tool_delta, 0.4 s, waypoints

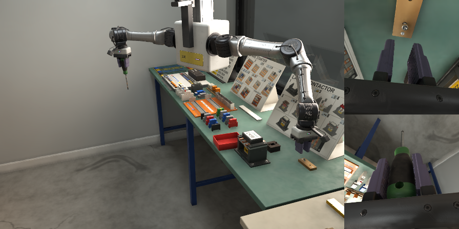R -324 447 1810, 0 100 0, -92 0 38, 31. L 513 702 1144, 0 100 0, -96 0 -27, 23. Base. Camera 763, -3 40 92, 100 7 0

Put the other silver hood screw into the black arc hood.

R500500500500500500469 L512500533
